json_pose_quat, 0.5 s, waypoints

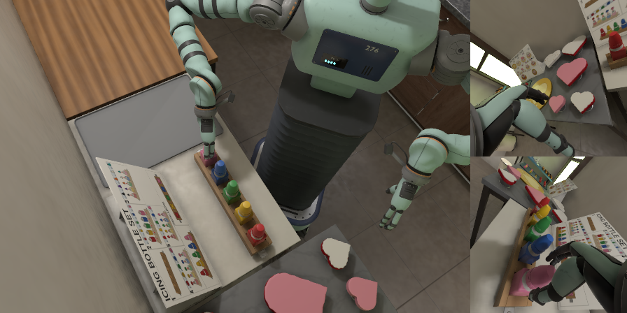R 304 -311 133, 0 0 -100, 94 33 0, 56, tips 12 5 104, 18 74 105, 4 73 105. L 374 209 245, 0 0 -100, -100 0 0, 81, tips 13 10 103, 18 -89 104, 3 -90 105. Base. Camera 800 -135 1137, -44 -8 -90, -31 95 7
{"right": {"position": [0.304, -0.311, 0.133], "rotation": [0.000, -0.580, -0.815, 0.001], "gripper": 0.056, "thumb": [0.012, 0.005, 0.104], "index": [0.018, 0.074, 0.105], "middle": [0.004, 0.073, 0.105]}, "left": {"position": [0.374, 0.209, 0.245], "rotation": [0.001, 0.707, -0.707, -0.001], "gripper": 0.081, "thumb": [0.013, 0.010, 0.103], "index": [0.018, -0.089, 0.104], "middle": [0.003, -0.090, 0.105]}, "base": [0.000, 0.000, 0.000]}

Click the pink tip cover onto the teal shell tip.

{"right": {"position": [0.276, -0.342, 0.193], "rotation": [0.001, -0.616, -0.788, 0.001]}}
